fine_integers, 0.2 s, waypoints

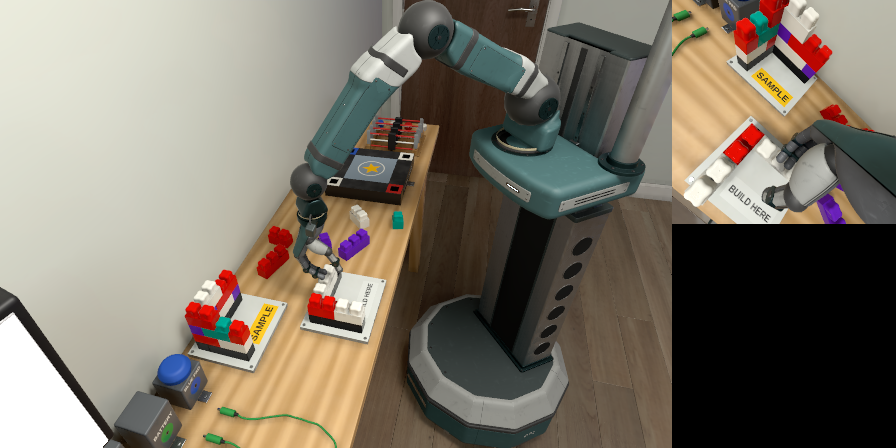R 575 40 112, -46 37 -81, 64 -49 -59, 36, tips 15 19 125, 21 70 124, 4 70 124. Base. Camera 765 744 845, -23 -74 -63, -94 34 -6
57548,3999,11239,-22858,-11213,3543,3598,1485,1874,12485,2093,6957,12446,425,6988,12358,0,0,0

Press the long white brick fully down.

57487,4033,10017,-22809,-11131,3731,6398,1475,1858,12484,2286,9737,12443,431,9807,12762,7,0,-3
